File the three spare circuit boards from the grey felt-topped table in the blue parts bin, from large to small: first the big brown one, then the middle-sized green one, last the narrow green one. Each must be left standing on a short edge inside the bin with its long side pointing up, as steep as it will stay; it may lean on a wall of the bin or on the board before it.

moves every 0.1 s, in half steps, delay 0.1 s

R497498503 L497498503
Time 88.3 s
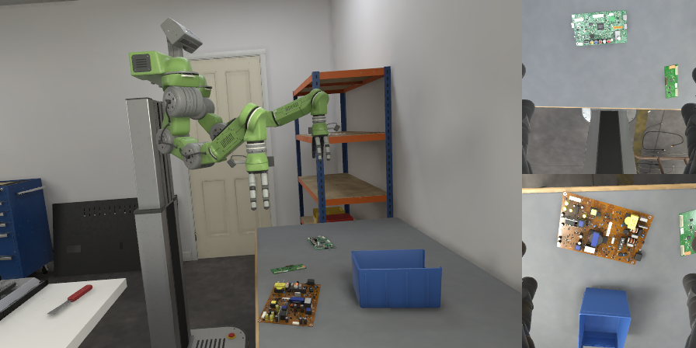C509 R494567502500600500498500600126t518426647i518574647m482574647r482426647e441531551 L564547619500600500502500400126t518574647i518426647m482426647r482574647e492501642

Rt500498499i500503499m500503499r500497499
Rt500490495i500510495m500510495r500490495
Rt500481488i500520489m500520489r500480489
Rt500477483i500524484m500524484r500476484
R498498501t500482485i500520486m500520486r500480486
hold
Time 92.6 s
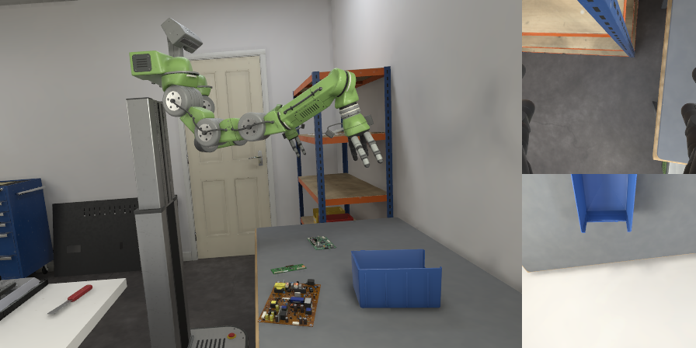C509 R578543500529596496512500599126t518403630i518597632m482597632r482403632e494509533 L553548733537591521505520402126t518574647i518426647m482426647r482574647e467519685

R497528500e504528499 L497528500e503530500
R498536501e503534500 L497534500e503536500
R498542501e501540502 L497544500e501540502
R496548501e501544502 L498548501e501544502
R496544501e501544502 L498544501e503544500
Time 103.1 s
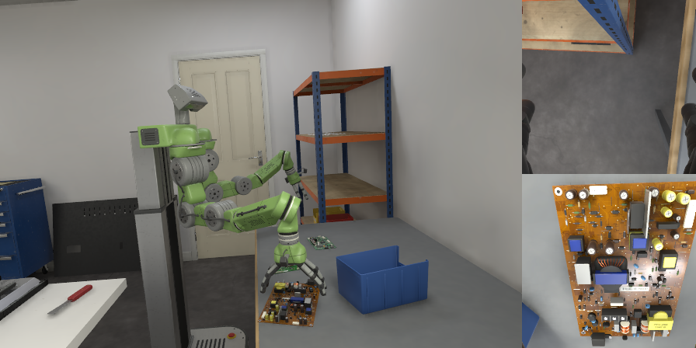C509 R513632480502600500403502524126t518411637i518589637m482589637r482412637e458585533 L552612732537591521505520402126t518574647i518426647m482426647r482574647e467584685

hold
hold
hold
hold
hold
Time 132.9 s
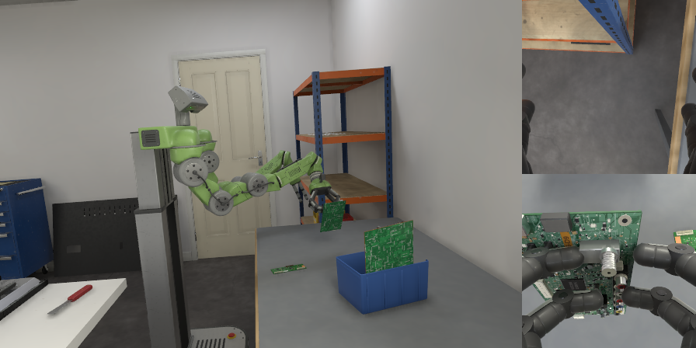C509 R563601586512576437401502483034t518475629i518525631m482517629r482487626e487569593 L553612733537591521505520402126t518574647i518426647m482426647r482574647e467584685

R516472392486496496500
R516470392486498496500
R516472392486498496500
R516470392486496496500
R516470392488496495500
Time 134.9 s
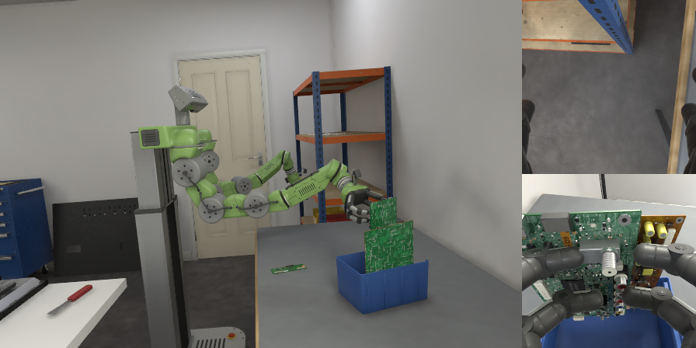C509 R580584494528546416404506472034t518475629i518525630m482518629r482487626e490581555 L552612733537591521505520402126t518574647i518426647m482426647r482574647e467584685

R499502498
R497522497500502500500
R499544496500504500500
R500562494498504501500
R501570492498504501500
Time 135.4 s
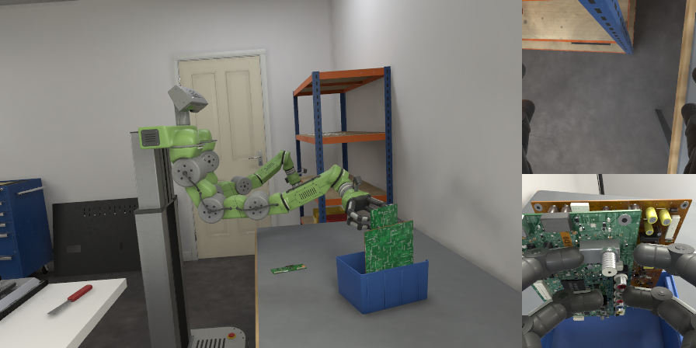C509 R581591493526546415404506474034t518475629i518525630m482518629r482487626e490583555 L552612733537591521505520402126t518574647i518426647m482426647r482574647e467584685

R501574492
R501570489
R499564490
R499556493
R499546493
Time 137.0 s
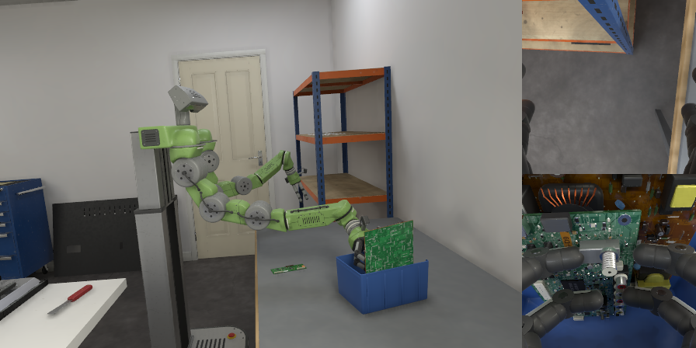C509 R583620486525545414403505475034t518475629i518525630m482518629r482487626e491591553 L552612733537591521505520402126t518574647i518426647m482426647r482574647e467584685

R497498500500502500500t500506498i499490495m499499500
Rt500502499i500496498
Rt500496501i500507503m500500499r500499500
Rt500495501i500509504m500501499r500498500
Rt500496500i500507502m500502499r500497500
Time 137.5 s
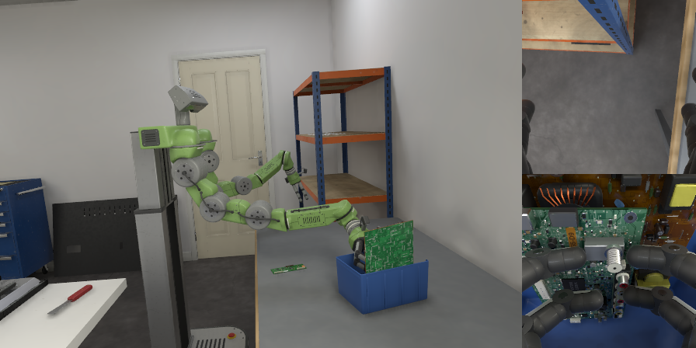C509 R583620486524545414403505476030t518476629i518522629m482519630r482487626e491591553 L552612733537591521505520402126t518574647i518426647m482426647r482574647e467584685

Rt500497500i500505500m500503499r500497500
Rt500495500i500507500m500508500r500492501
Rt500493503i500509506m500513502r500485505
Ri500506504r500485505
Rt500497502i500502501m500507502r500489504
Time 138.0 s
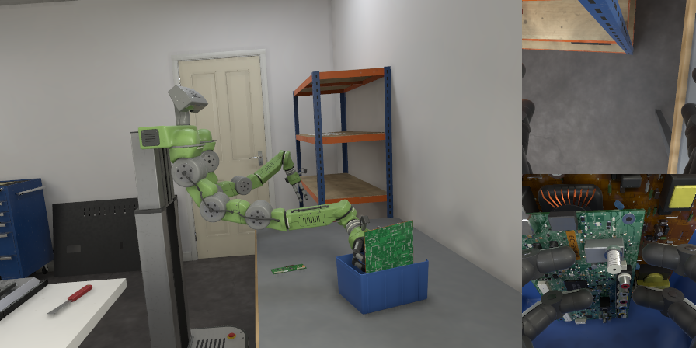C509 R583620486524545414403505476046t518469630i518532632m482526630r482479627e491591553 L552612733537591521505520402126t518574647i518426647m482426647r482574647e467584685

R497498503r500494502
R495492512i500499498
R491486523t500501501
R487478534
R484472545
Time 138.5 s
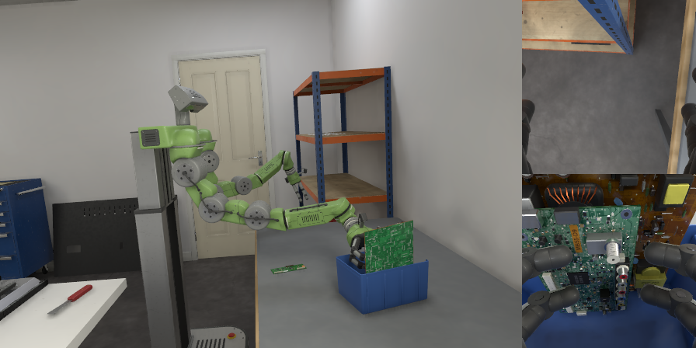C509 R582618490524545414403505476051t518467632i518533632m482533632r482468632e490592554 L552612733537591521505520402126t518574647i518426647m482426647r482574647e467584685

R483468554
R483466557
R484466553
R487472543
R492484525
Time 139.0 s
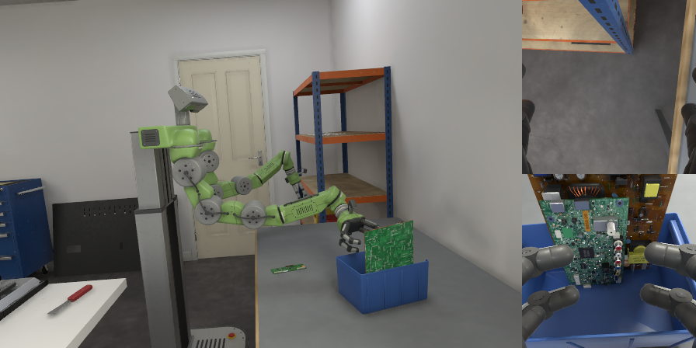C509 R578609504524545414403505475050t518467633i518533632m482533632r482467632e486593560 L552612733537591521505520402126t518574647i518426647m482426647r482574647e467584685

R495494507
hold
hold
R485492516507494515500
R470486536513486531500
R458492549518480543500
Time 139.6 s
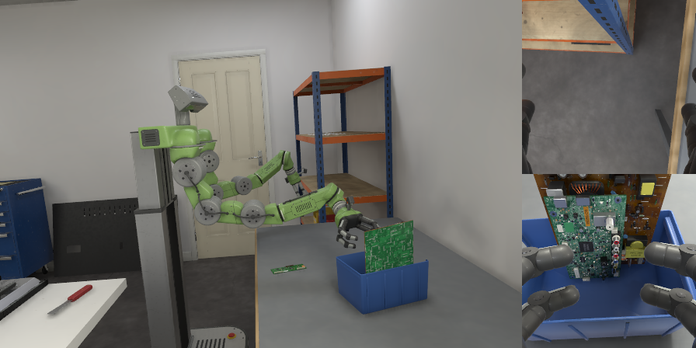C509 R576608508523548415403501474050t518467633i518533632m482533632r482467632e485592562 L553612733537591521505520402126t518574647i518426647m482426647r482574647e467584685

R450504556521476550500
R448522560524470553500
R447538564527466553500
R445548565530464554500
R445550565531462552500
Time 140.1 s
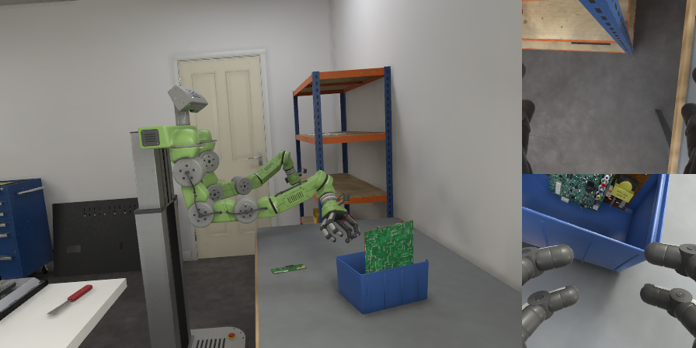C509 R563612524516572432421468447050t518467633i518533632m482533632r482467632e478587564 L552612733537591521505520402126t518574647i518426647m482426647r482574647e467584685

R445550565533458548500
R445550565533456545500
R442550565535456541500
R444550564538454539500
R447548561537454534500
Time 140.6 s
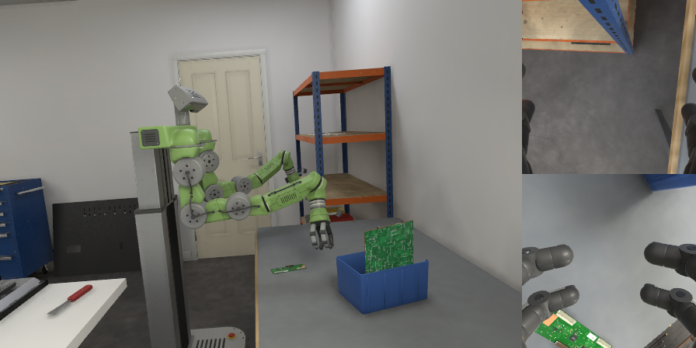C509 R547626543501591459467462414050t518467633i518533632m482533632r482467632e471584565 L552612733537591521505520402126t518574647i518426647m482426647r482574647e467584685

R450546558537454529500
R453542553535458523500
R458538546531464518500
R466532537526470515500
R475524529522476510500
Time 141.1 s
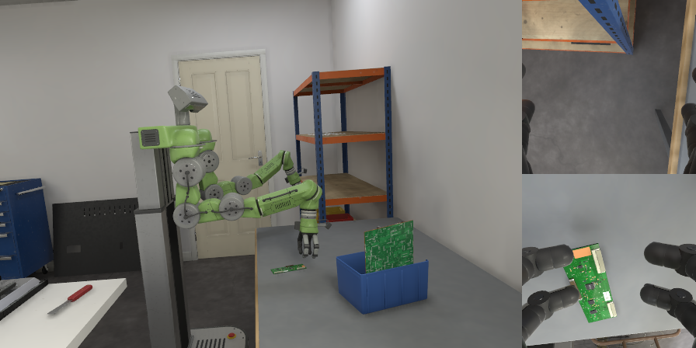C509 R534639559488598487513489401050t518467633i518533632m482533632r482467632e465584564 L552612733537591521505520402126t518574647i518426647m482426647r482574647e467584685

R485514516514488507500
R493504504
hold
hold
R487504498499500508500
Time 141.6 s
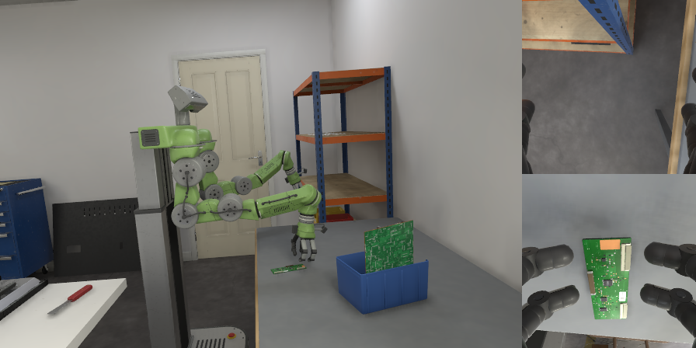C509 R531642563483598496524500403050t518467633i518533632m482533632r482467632e464585564 L552612733537591521505520402126t518574647i518426647m482426647r482574647e467584685

R479510497496500517500e517496501
R476512497494500518500e518500503
R478514495496500517500e517500501
R483518496498500513500
R487522498498500510500
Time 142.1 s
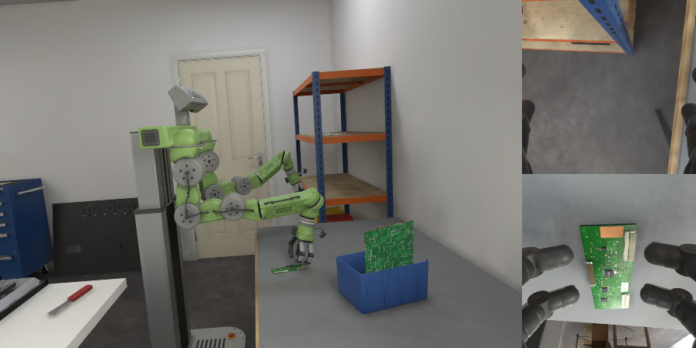C509 R526645562471595493524500403050t518467633i518533632m482533632r482467632e467584564 L553612733537591521505520402126t518574647i518426647m482426647r482574647e467584685

R493520498
R497516500
R497510500
hold
Rt501499500
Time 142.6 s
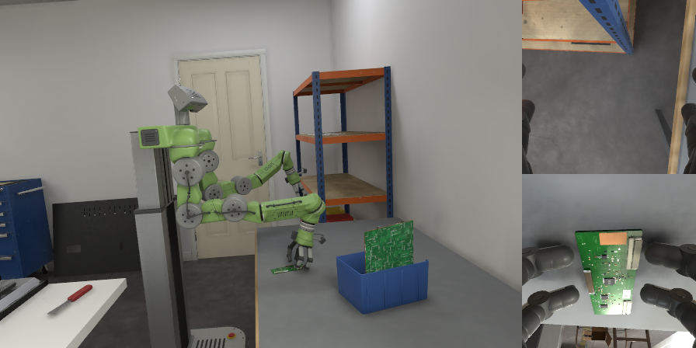C509 R524649562467594492524500403050t518468632i518533631m482533632r482467632e468586564 L552612733537591521505520402126t518574647i518426647m482426647r482574647e467584685

hold
Rt500502499i500496500m500497499r500503499
Rt500508500i500491500m500492499r500508499
Rt500500501i500497500m500498500r500502500
Rt500504499i500492499m500494498r500506498
Rt500505498i500491497m500492497r500508497
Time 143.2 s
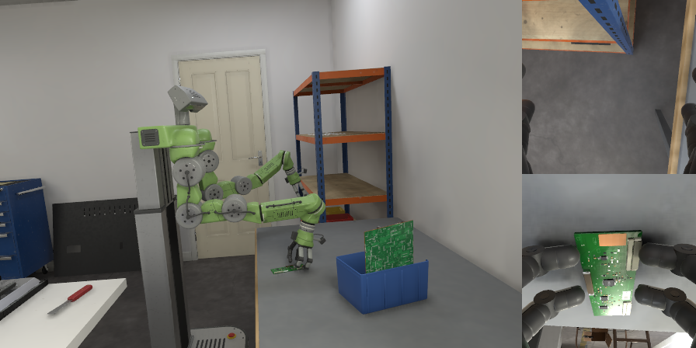C509 R524649562467594491524499403041t519472631i518529630m482528631r482472631e468586564 L552612733537591521505520402126t518574647i518426647m482426647r482574647e467584685

R497504500t500504499i500493499m500494498r500506498
hold
hold
hold
R499498498502500496500
R499490498504500489500
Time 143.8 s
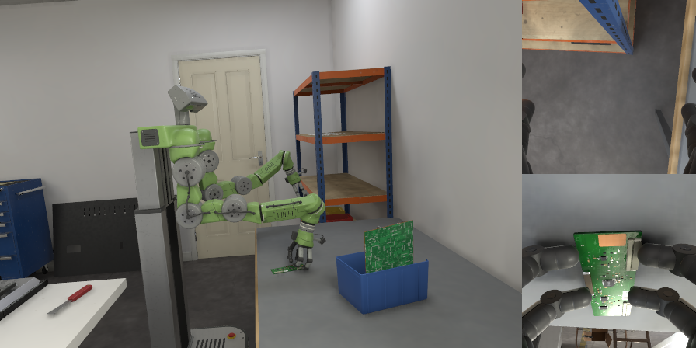C509 R524649562467594492524500403040t519472630i518528630m482522629r482478629e468586564 L552612733537591521505520402126t518574647i518426647m482426647r482574647e467584685

R502480499504500483500
R503472497505500478500t500506498i500491497m500497499r500502499
R505466496506500474500t500505499i500494498m500499500r500500501
R509462495508500469500
R517462496508500467500m500501501r500499501
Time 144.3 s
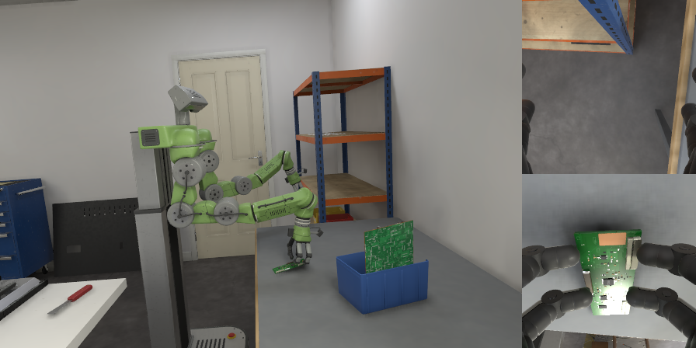C509 R526644562484599496524500403039t519472631i518528631m482521628r482479629e459588563 L552612733537591521505520402126t518574647i518426647m482426647r482574647e467584685

R523462493507500465500
R530464493507500465500
R536464493507500465500
R540466492510500465500
R548470491509500464500
